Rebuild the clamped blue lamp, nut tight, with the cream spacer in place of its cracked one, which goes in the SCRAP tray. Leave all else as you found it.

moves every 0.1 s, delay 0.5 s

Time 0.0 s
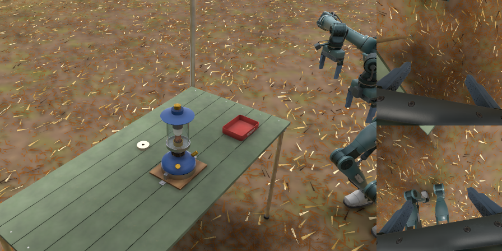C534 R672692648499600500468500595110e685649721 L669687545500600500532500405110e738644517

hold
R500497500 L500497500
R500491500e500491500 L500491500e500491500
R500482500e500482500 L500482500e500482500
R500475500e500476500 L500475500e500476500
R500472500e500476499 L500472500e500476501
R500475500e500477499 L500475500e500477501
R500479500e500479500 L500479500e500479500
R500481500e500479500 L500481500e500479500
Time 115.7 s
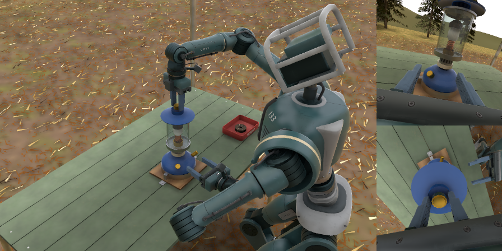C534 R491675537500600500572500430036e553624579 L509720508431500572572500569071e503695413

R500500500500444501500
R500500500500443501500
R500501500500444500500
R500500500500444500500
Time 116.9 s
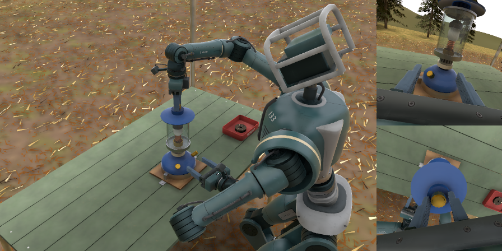C534 R491675537500600500505500600036e551633581 L509720508431500572572500569071e503695413

hold
hold
hold
R500500501500512500500
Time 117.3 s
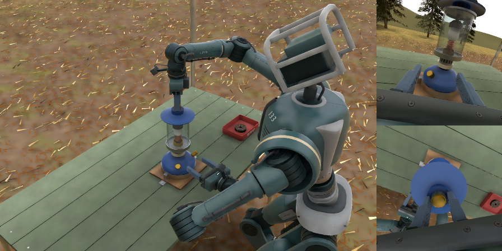C534 R491675537500600500502500600029e550633581 L509720508431500572572500569071e503695413

R500500501500534500500
R500500501500550500500
R500500501500556500500
R500500501500557499500
R500500501500558499500e503490498
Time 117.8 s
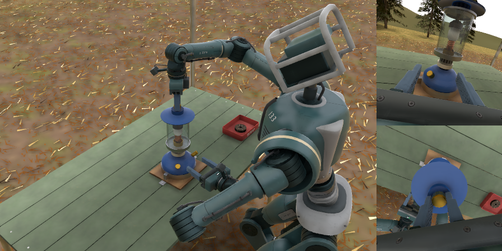C534 R491675537500600500503500600026e550633581 L509720508431500572572500569071e503695413

R500500501500557499500
R500500501501557499500
R501500502501557499500
R501500502501557499500
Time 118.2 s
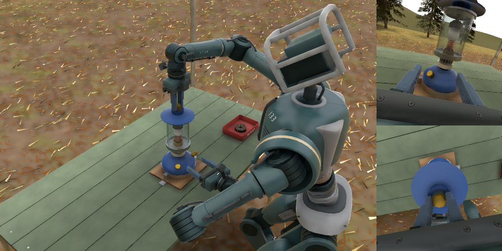C534 R491675537500600500566500575026e551632581 L509720508431500572572500569071e503695413

R501500501500558499500
R501500501500558498500e503489495
R501500501500557498500
R501500501500557499500
